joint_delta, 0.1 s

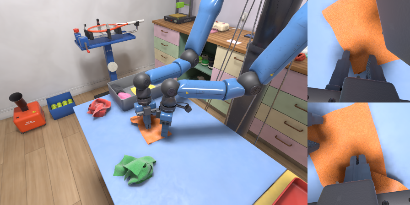R joints -7 20 76 14 -90 -66, 568 -102 18, 7 25 -97, 96 -28 0, 2. L joints -31 21 76 -7 -91 -14, 525 -21 21, 14 5 -99, -69 -71 -14, 31. Torso joints 702. Base. Camera 850 402 607, -42 -66 -62, -83 56 -3

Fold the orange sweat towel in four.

R500500492501506498502 L500501494500505501500 B500500500
